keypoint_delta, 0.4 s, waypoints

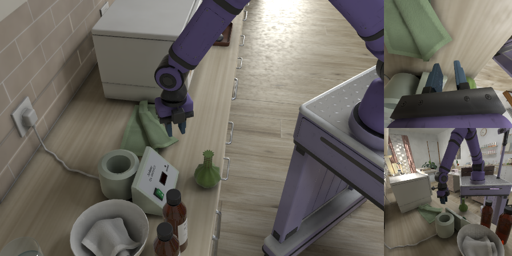R -50 684 762, 0 100 0, 95 0 32, 27. Camera 772, 0 67 74, 100 0 0

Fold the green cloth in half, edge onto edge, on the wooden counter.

R483559535500501500500501500
